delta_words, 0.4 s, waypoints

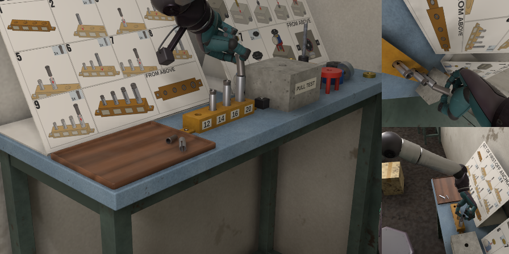R 111 253 1088, 88 46 10, -28 34 90, 7, tips 18 30 106, 18 60 108, 6 44 66, -10 42 59, -21 41 53. Camera 364, 0 34 94, 100 0 0

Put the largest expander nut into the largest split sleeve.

R left 1 down 2 away 3 tipaway 5 tipleft 2 close 2t500501500i499497500m500500500r500500500l500501499
